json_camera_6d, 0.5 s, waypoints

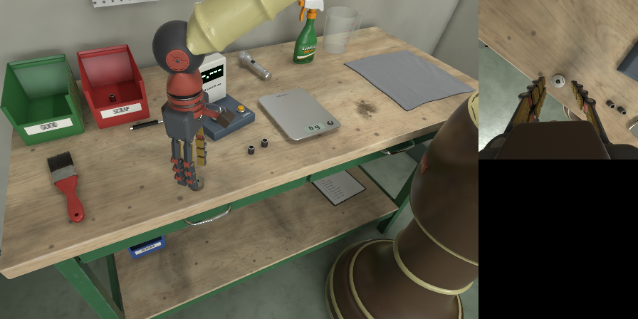R -100 20 675, -2 70 71, 35 -66 66, 57. Camera 555, 3 -70 -71
{"arm": {"position": [-0.100, 0.020, 0.675], "rotation": [-0.937, -0.260, 0.233, 0.348, -0.662, 0.664], "gripper": 0.057}}

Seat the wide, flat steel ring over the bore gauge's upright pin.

{"arm": {"position": [-0.100, 0.040, 0.697], "rotation": [-0.937, -0.261, 0.232, 0.348, -0.661, 0.664], "gripper": 0.058}}
